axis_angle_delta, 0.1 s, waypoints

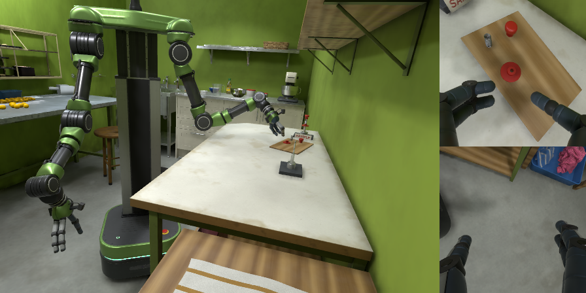R 564 -246 585, 29 20 -94, 95 -21 24, 126, tips 0 -75 146, 12 74 147, -12 74 147. L 274 769 903, 17 50 -85, 99 -11 13, 49, tips 0 34 130, 12 -32 131, -12 -32 131. Base. Camera 1463 39 1236, -91 28 -30, 28 96 7

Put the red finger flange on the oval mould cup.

right position: 0.0 0.0 0.0; rotation: 0.66 -0.75 -0.04 0.1
left position: 0.0 0.4 -0.1; rotation: -0.97 0.22 0.00 2.8; gripper: 4.9; thumb: 0.0 0.0 0.0; index: 0.0 0.0 0.0; middle: 0.0 0.0 0.0
base: 0.0 0.0 0.0
